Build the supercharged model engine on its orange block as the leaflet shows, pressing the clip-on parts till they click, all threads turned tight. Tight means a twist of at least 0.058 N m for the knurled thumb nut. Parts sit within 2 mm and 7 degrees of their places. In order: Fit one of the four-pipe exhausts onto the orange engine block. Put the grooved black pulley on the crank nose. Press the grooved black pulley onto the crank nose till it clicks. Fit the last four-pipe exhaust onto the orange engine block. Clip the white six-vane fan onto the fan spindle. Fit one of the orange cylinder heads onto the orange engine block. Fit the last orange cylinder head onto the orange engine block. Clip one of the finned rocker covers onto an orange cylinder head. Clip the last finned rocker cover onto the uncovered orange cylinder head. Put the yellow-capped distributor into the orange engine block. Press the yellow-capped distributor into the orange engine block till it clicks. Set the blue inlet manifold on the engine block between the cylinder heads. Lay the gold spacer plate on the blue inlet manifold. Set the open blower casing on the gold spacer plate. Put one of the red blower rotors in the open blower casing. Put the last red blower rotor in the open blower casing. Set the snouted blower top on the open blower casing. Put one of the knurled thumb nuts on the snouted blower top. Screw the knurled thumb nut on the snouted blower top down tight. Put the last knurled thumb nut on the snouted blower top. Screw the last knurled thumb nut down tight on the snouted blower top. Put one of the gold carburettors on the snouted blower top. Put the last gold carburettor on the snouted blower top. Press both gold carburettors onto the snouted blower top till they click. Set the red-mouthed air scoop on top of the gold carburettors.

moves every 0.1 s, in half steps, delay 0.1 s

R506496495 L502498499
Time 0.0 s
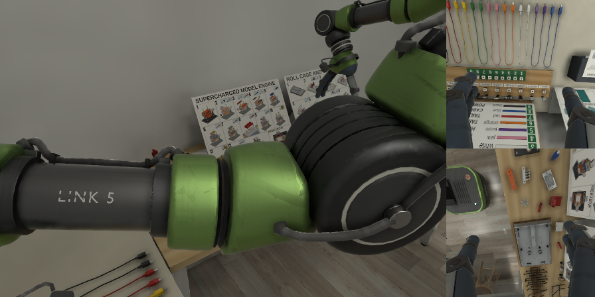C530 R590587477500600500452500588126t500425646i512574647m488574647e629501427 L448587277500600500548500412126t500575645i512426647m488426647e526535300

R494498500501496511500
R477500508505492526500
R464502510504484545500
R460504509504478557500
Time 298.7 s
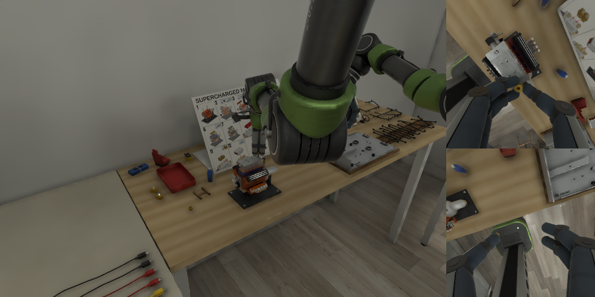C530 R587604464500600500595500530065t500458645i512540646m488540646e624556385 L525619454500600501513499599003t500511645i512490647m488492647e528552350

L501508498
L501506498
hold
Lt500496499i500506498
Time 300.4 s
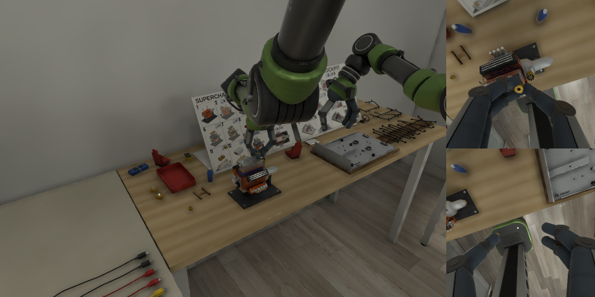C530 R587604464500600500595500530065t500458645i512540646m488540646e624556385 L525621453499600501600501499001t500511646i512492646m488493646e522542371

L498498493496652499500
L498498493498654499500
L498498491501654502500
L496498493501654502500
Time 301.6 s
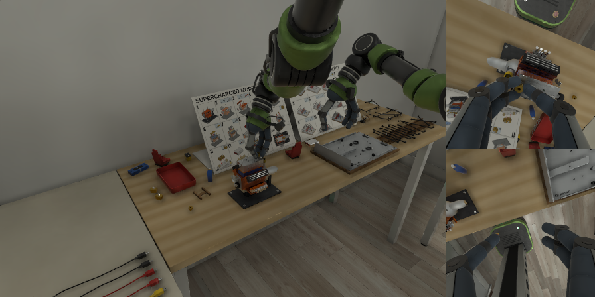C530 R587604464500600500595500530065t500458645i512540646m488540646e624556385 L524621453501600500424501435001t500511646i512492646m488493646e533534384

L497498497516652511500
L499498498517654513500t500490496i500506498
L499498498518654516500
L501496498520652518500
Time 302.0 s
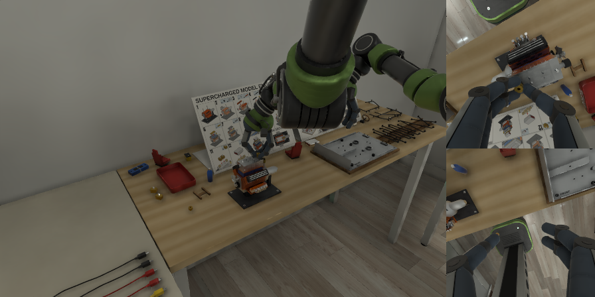C530 R587604464500600500595500530065t500458645i512540646m488540646e624556385 L524621453501600505400500509001t500511646i512492646m488493646e534546364

L501496498519652520500
L502496499519642522500
L503498497519628522500
L501498496517610522500
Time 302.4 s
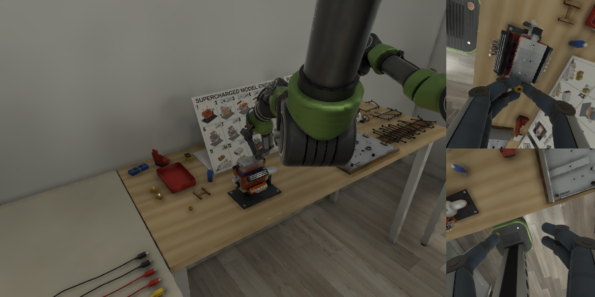C530 R587604464500600500595500530065t500458645i512540646m488540646e624556386 L524621454500599513438490578001t500511646i512492646m488493646e531552347

L501496498514578515500
hold
L498496499507520504500
hold
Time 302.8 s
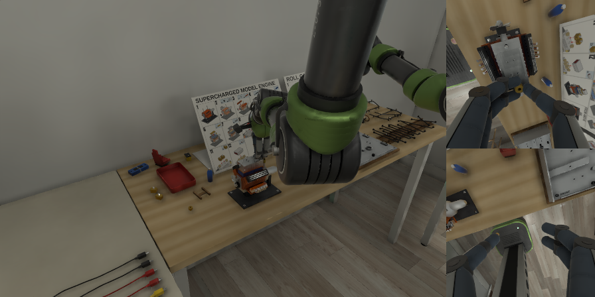C530 R587604464500600500595500530065t500458645i512540646m488540646e624556385 L524621454499598519482481597002t500511646i512492646m488493646e530554340

hold
hold
hold
L499496498t500492496i500505498m500504498
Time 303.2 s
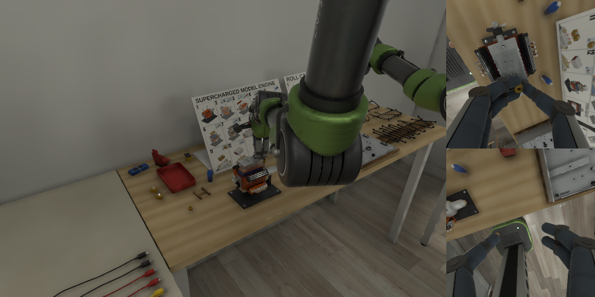C530 R587604464500600500595500530065t500458645i512540646m488540646e624556386 L524621454499598521486479597002t500511646i512492646m488492646e530554340

L499494496501494498500t500497499i500502500m500502500
L499494496498470493500t500501500i500499500m500499500
L499492496495442488500t500502500i500498500m500499500
L499492496490412485500t500503499i500497499m500497499
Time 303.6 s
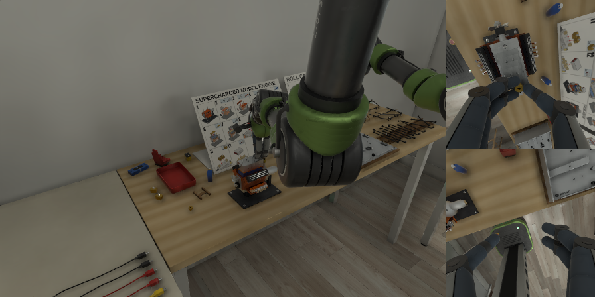C530 R587604464500600500595500530065t500458645i512540646m488540646e624556386 L524621453499598520479480596005t500512646i512491647m488491647e530554340

L499494498489386482500t500503500i500496500m500496500
L498496499489368482500t500505500i500494500m500493500
L498496501488358484500t500504499m500495500
L499496502487354486500t500502499
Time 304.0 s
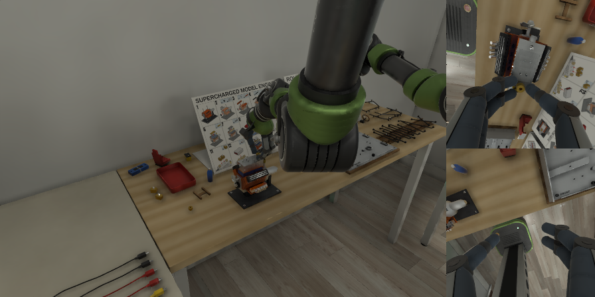C530 R587603464500600500595500530065t500458645i512540646m488540646e624556386 L524621453500599513428491569015t500517646i512486646m488486647e532553347

L499494502487352488500
L500494500486352492500t500499500
L501494498483352493500
L499496498485352495500
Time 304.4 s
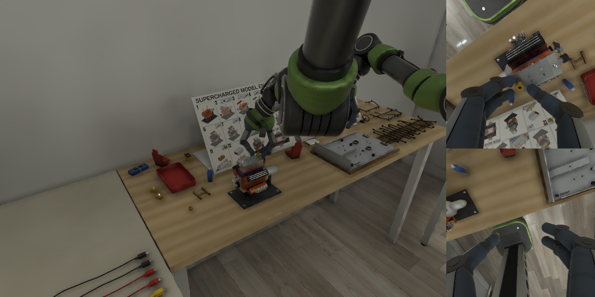C530 R587604464500600500595500530065t500458645i512540646m488540646e624556385 L524621453500600507400500499017t500518645i512484646m488484646e534547363

L499496496488352497500
L500496494492352498500
L500496492497352497500
L500496492499352498500
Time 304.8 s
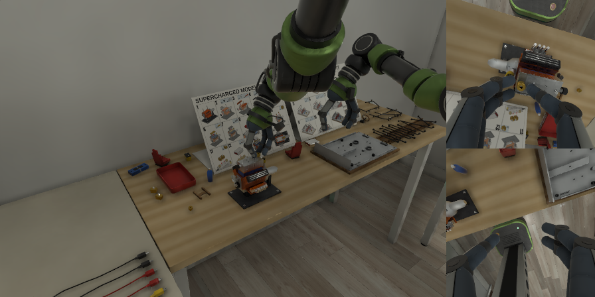C530 R587604464500600500595500530065t500458645i512540646m488540646e624556385 L524621454499600501430500428017t500517645i512484646m488484646e534534383

L500496492501352496500
L500496492501352496500
L502498492499352498500
L502498494497352497500
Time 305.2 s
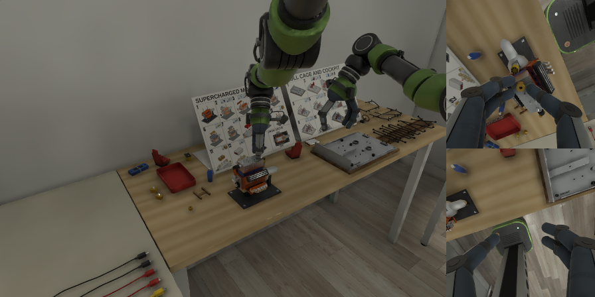C530 R587604464500600500595500530065t500458645i512540646m488540646e624556385 L524621453499600502501502400017t500517645i512484646m488484646e528526392

L501498496495350494500
L501498496497350495500
L503496497499352496500
L503498497501352496500
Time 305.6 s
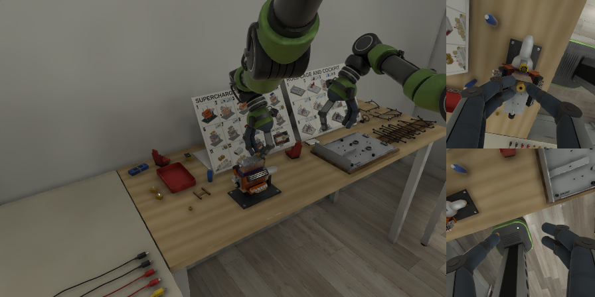C530 R587604464500600500595500530065t500458645i512540646m488540646e624556385 L524621453499600499572501430017t500517645i512484646m488484646e523529388

L501498496502352499500
L503498497502352499500
L503498497503352497500
L503500497503352497500
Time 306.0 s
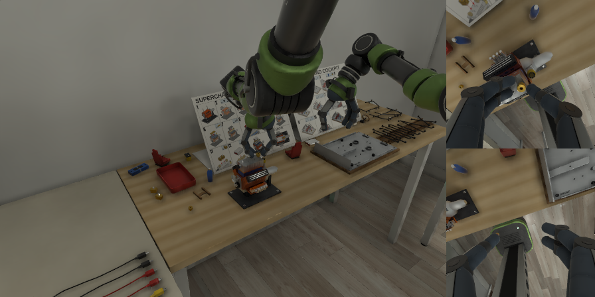C530 R587604464500600500595500530065t500458645i512540646m488540646e624556385 L524621453499600499600501501018t500517645i512484646m488481647e522541373

L502502499505352497500
L502502499505372497500
L504502499507412498500m500505499
Lm500502499
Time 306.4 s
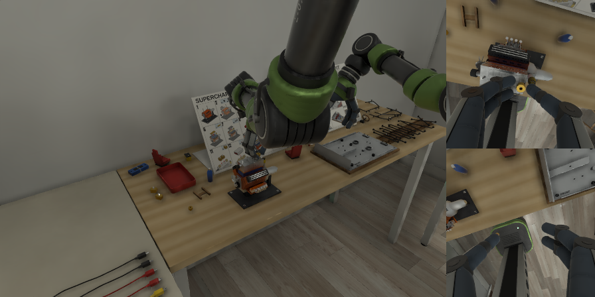C530 R587603464500600500595500530065t500458645i512540646m488540646e624556385 L524621453500600499573501568017t500517645i512484646m488483647e524548359

Lm500501500
Li500499501m500499500
hold
hold
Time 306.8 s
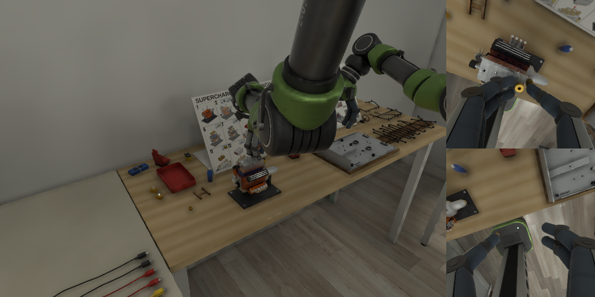C530 R587604464500600500595500530065t500458645i512540646m488540646e624556385 L525621454501600501563499577016t500517645i512484646m488484646e526550355

L501502498t500496500i500504500m500504500
L500504500
Lt500496500i500504500m500505500
L500502500500506500500t500496500i500504500m500505500
L501500498498542501500t500496500i500504500m500505500
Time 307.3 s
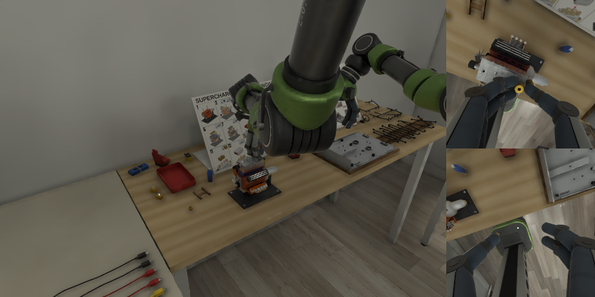C530 R587604464500600500595500530065t500458645i512540646m488540646e624556385 L525622454500600501564499577009t500514645i512488646m488487646e526550355

L503500497498586501500t500498500i500504500m500502500
L503500497498620501500t500501500i500505500m500499500
L503500497498638499500i500505500
L504500495499644498500t500495498i500502499m500503499
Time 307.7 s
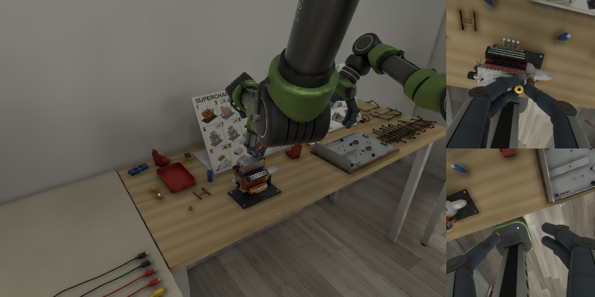C530 R587603464500600500595500530065t500458645i512540646m488540646e624555385 L525622454499600500585501552005t500513646i512491647m488490646e524547361

L504500495499648496500t500491497i500502499m500507498
L502498492499648498500t500488495i500504497m500508497
L500498492499648498500i500505498
L500498492498648499500t500490496i500506498
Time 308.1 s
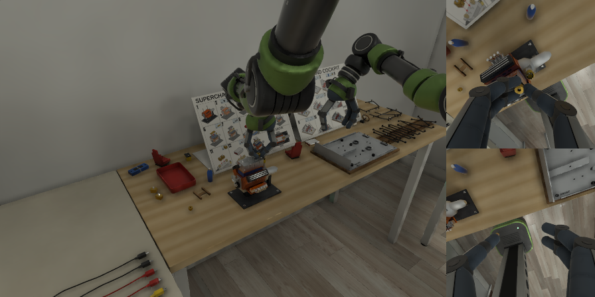C530 R587604464500600500595500530065t500458645i512540646m488540646e624556385 L525622453499600501598501478002t500511645i512492646m488492646e522539375

L497498489496648499500
L494498484498650501500i500502499
L489498480499650504500
L483498478499650504500
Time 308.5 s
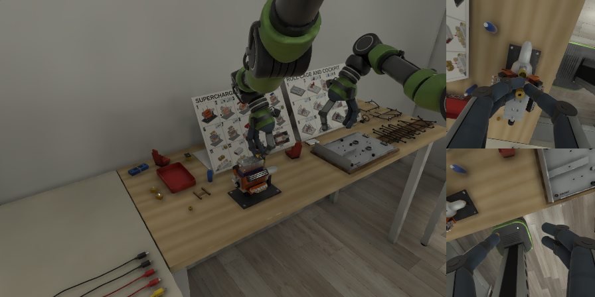C530 R588604465500600500596500530065t500458645i512540646m488540646e624556385 L527622455501600502554501416003t500513646i512498644m488488647e524527390

L477498481498650506500
L481498488496648505500
L483498495496648505500
R500500500 L490498499496648505500m500512496
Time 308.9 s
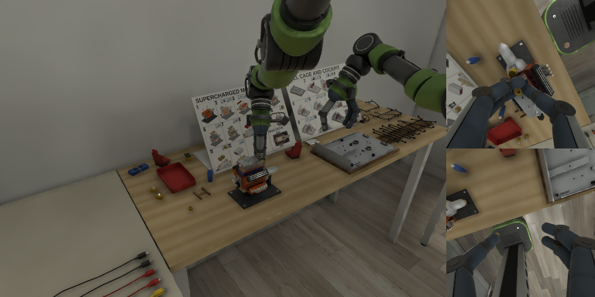C530 R587603464500600500595500530065t500458645i512540646m488540646e624556385 L525622452502600502479502402000t500509645i512498644m488487647e529527391

L494498500498648506500t500493497i500501499
L496498501504648507500
L496498501510648507500
L496498501514648508500
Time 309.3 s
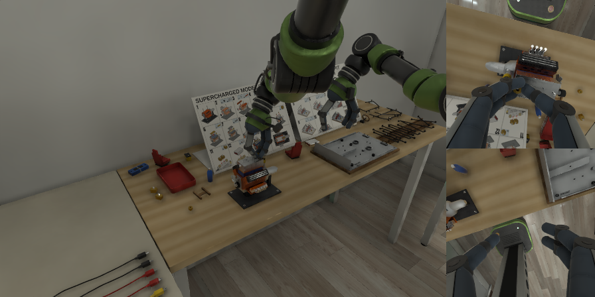C530 R587604464500600500595500530065t500458645i512540646m488540646e623556385 L524622452501600500416501446000t500509644i512498643m488489647e533536381

L496498499516650511500
L498498499517650513500
L500496500518648516500
L502496501518648518500
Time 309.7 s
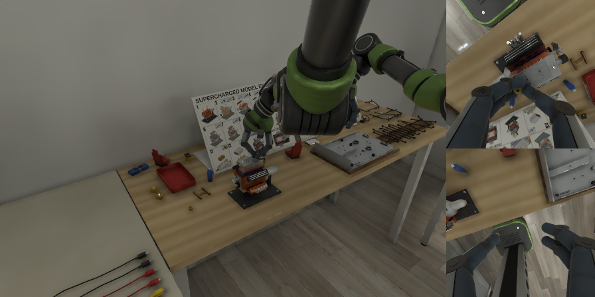C530 R587604464500600500595500530065t500458645i512540646m488540646e624556385 L523622453500600506402499521000t500509644i512498643m488488647e534547362

L502496499519644520500i500500501m500510496
L504496499519634522500
L505496497517620520500
L502496499516596517500
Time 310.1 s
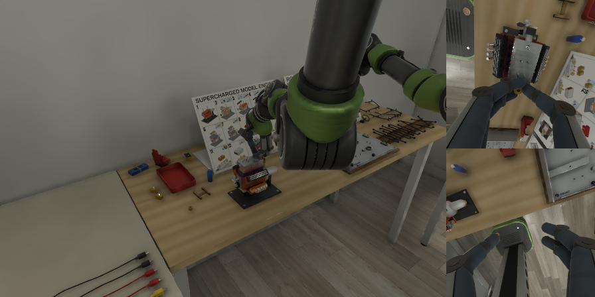C530 R587604464500600500595500530065t500458645i512540646m488540646e624556385 L524622454499599514445488583000t500510645i512499643m488489647e531553346

L501496498511562512500
hold
hold
hold
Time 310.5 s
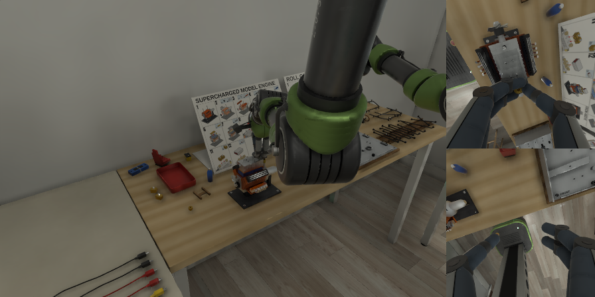C530 R587604464500600500595500530065t500458645i512540646m488540646e624556385 L524622454499598520484480597000t500510645i512499644m488491646e530554341

hold
hold
L499496496t500493496i500498500m500507497
L500494494500496500500t500498498i500493501m500502499
L500492494497470495500t500505500i500488502m500496500
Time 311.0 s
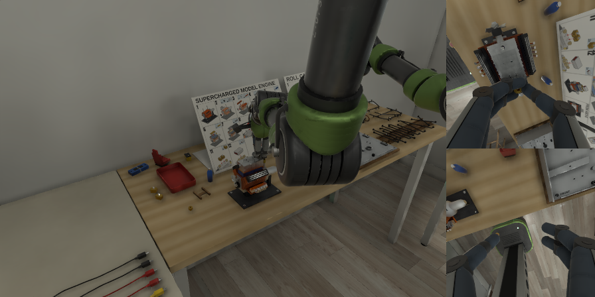C530 R587604464500600500595500530065t500458645i512540646m488540646e624556385 L524621454499598521485480597000t500510645i512499644m488490646e530554340

L500490494495442488500t500507501i500486503m500494500
L501490496492410483500t500507501i500487503m500494500
L501492498491386481500t500504501i500491502
L498494501489368482500i500497500m500498500
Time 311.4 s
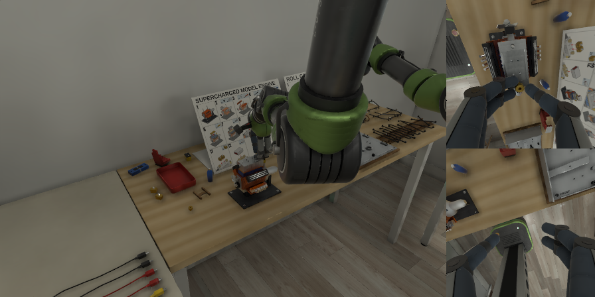C530 R587604464500600500595500530065t500458645i512540646m488540646e624556385 L524621453500598518463484591014t500516645i512486646m488485646e530554342

L497496503488358484500
L497496503486354485500t500499500i500501500
L499496502485352487500m500501500
L500494500484352491500
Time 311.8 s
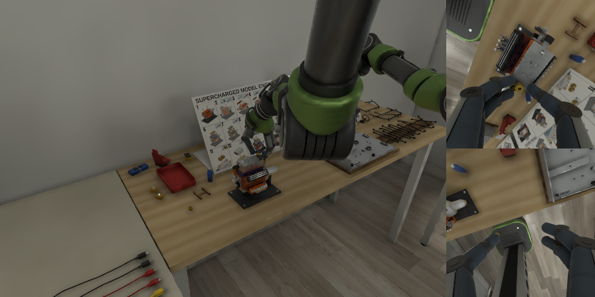C530 R587604464500600500595500530065t500458645i512540646m488540646e624556385 L524621453500599511411495545018t500518646i512483646m488483646e533550354

L501494498483352493500
L499494496485352495500
L500494494488352497500
L502498486490352497500
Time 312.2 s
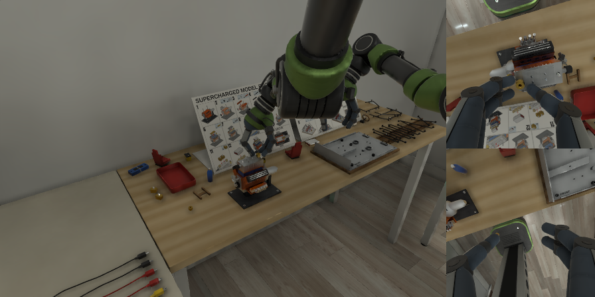C530 R587604464500600500595500530065t500458645i512540646m488540646e624556385 L524620454500600504405502470018t500518646i512483647m488484646e534541374

L501496490496352499500t500501500
L500496492499352498500
L500496492501352498500
L500496494501352498500
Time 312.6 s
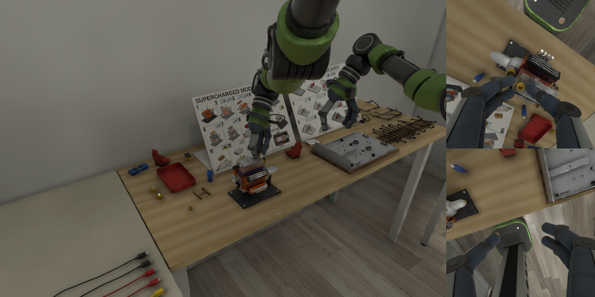C530 R588604464500600500595500530065t500458645i512540646m488540646e624556385 L524621453500600502454501411016t500517646i512483647m488484646e531529389

L500498494499352498500
L501496496497352497500
L501498496497352495500
L501496496497352495500
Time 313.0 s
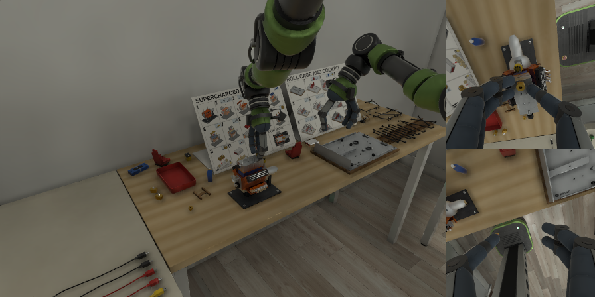C530 R587604464500600500595500530065t500458645i512540646m488540646e624556385 L524621453499600501530502405017t500517646i512483647m488484646e525526391

L501498496499352496500
L501498496501352496500
L501498496501352498500
L503498497501352498500
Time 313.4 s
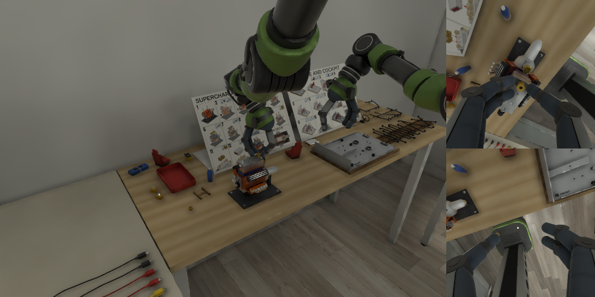C530 R587604464500600500595500530065t500458645i512540646m488540646e624556385 L524621453499600500589501454017t500517646i512483647m488484646e522535381

L503498497502352499500
L503500497502352499500
L502502499505350497500
L502502499507370498500
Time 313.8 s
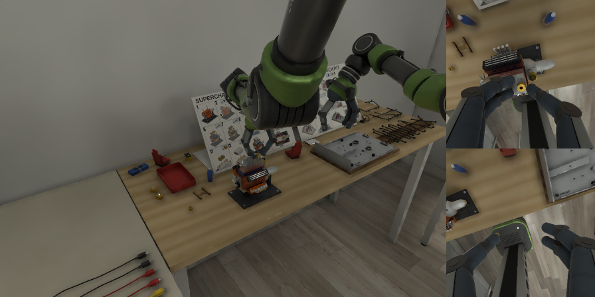C530 R587604464500600500595500530065t500458645i512540646m488540646e624556385 L524621453499600498596501530018t500517646i512483647m488482647e523545366

L504502501507412498500m500504499
Lm500501500
L500500500
hold
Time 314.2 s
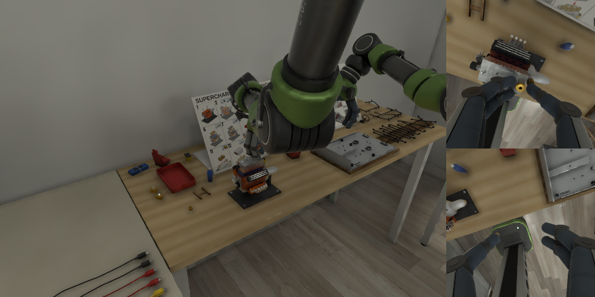C530 R587604464500600500595500530065t500458645i512540646m488540646e624556385 L525621453501600500565499576016t500518646i512484646m488484647e525550356

hold
hold
L501502498t500495500i500504501m500505500
L500504500
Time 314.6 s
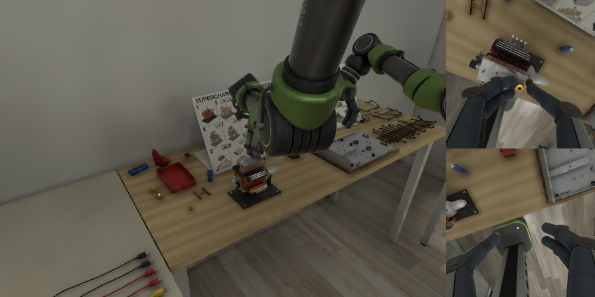C530 R587604464500600500595500530065t500458645i512540646m488540646e624556385 L525621454500600501563499577016t500517646i512485646m488484647e526550355

Lt500495500i500504500m500505500
L500502500499506502500t500495500i500505500m500506500
L501502498499542502500t500499500i500506500m500505500
L503500497499586502500m500501500
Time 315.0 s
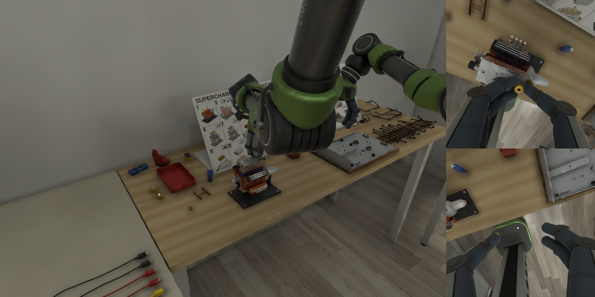C530 R587604464500600500595500530065t500458645i512540646m488540646e624556385 L525622454500600501565499576005t500512646i512490647m488489647e526550355

L503500497498620499500t500497499i500501499m500502499
L503500497498640499500t500492497i500502498m500503499
L504500495499646498500t500489496i500505498m500505498
L502500494499648498500t500488495i500507497m500506498
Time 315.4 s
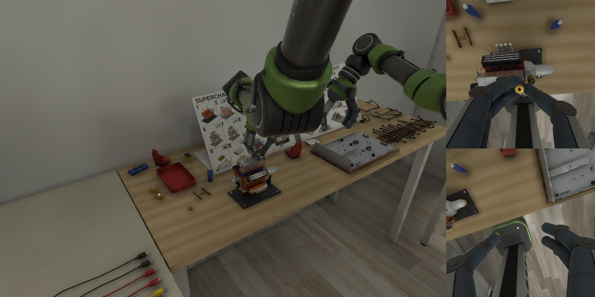C530 R587604464500600500595500530065t500458645i512540646m488540646e624556385 L525622453498600500599502517003t500511646i512492646m488492646e523544368

L502498494499648496500
L500498492499648498500
L498498491499648498500m500506498
L497498489498650499500
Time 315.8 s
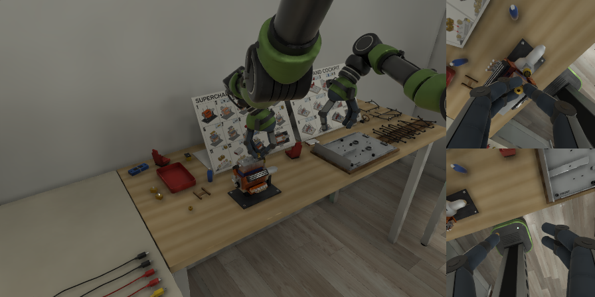C530 R588604464500600500595500530065t500458645i512540646m488540646e624556385 L525622454499600502587501451003t500512646i512496645m488490647e522537379

L494500484498650501500
L489500480499650504500
L483500478499650504500
L477500479496650505500
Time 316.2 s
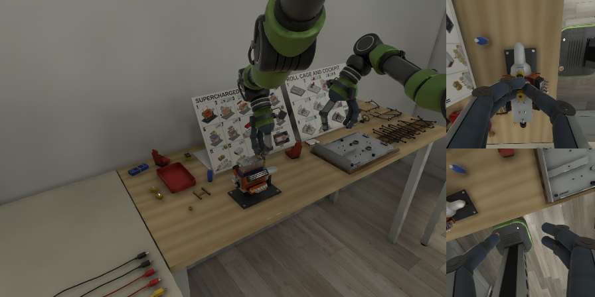C530 R588604465500600500596500530065t500458645i512540646m488540646e624556385 L527622454501600503528503404000t500509645i512498644m488489647e525527391

L479498486494650505500t500492496
L481498494494650505500
L488498499496650505500t500492497
L494498500498648506500
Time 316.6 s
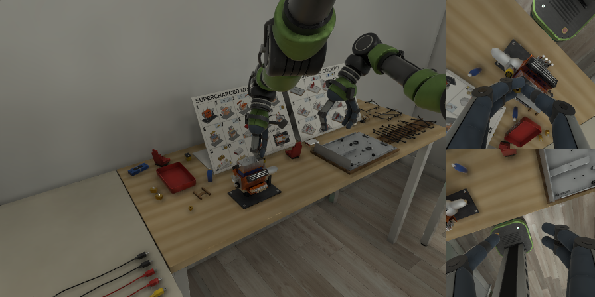C530 R587603464500600500595500530065t500458645i512540646m488540646e624556385 L524621452502600501451502413000t500508644i512498644m488488648e530528389

L494500500504648507500
L494500500508648507500
L496500501512650508500
L496500499516650511500
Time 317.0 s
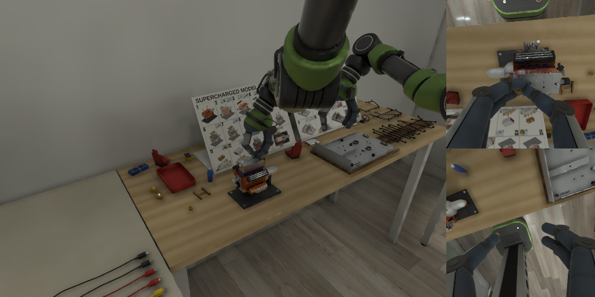C530 R588604464500600500595500530065t500458645i512540646m488540646e623556385 L523622453501600502404502472000t500509645i512498643m488489648e534539376

L498498499517650513500
L500498500518648516500m500511495
L502498501517648520500
L502496499519646522500
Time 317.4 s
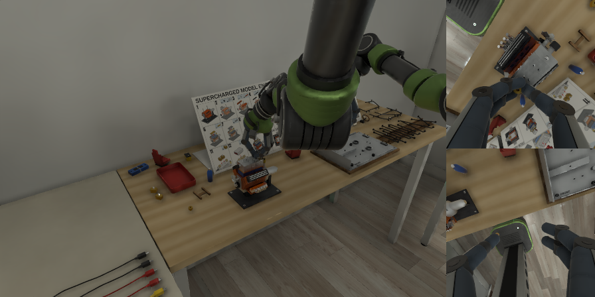C530 R587604464500600500595500530065t500458645i512540646m488540646e624556385 L523622453500600509413496548000t500509645i512498643m488489647e533549357

L502496499519634522500
L503496497517620522500
L502496499515596519500
L499496496511562514500
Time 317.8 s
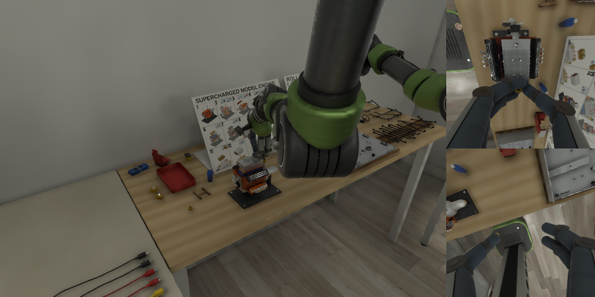C530 R587604464500600500595500530065t500458645i512540646m488540646e624556385 L524622454499598517472483594000t500511646i512499643m488490646e530554342

Lt500490495m500508497
L499498498
hold
hold
